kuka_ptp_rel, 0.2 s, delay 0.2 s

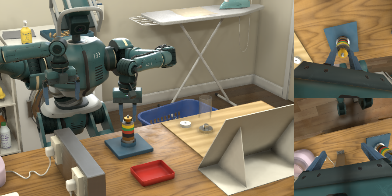R joints 126 47 -98 111 -60 98 -115, 375 -181 208, 0 0 -100, 0 100 0, 110. L joints 104 15 -90 76 103 -97 -143, 502 39 133, -1 0 -100, -42 -91 0, 37. Torso joints 256. Base. Camera 2027 -637 902, -83 41 -38, 45 89 0

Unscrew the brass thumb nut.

R: PTP_REL {A1 0.02, A2 0.04, A3 0.02, A4 0.05, A5 0.01, A6 0.01, A7 0.02}
L: PTP_REL {A1 0.55, A2 0.09, A3 -0.72, A4 0.38, A5 0.54, A6 0.62, A7 17.08}
L: GRIP(21.0)
